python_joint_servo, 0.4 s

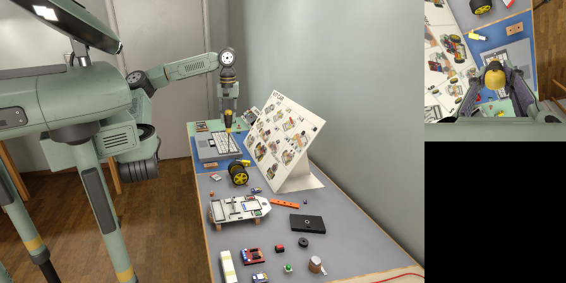R joints -75 116 71 101 60 102 96, 646 135 196, -1 0 -100, -78 63 1, 31. Torso joints 615. Base. Camera 125 -665 555, 43 79 -44, 86 -50 -5
arm.servo_j([-1.314, 2.021, 1.235, 1.764, 1.053, 1.786, 1.668])
arm.gripper.move(0.031)
torso.move(0.615)
base.move(0.000, 0.000, 0.000)

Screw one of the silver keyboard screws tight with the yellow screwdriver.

arm.servo_j([-1.312, 2.032, 1.243, 1.759, 1.047, 1.776, 0.767])
arm.gripper.move(0.022)
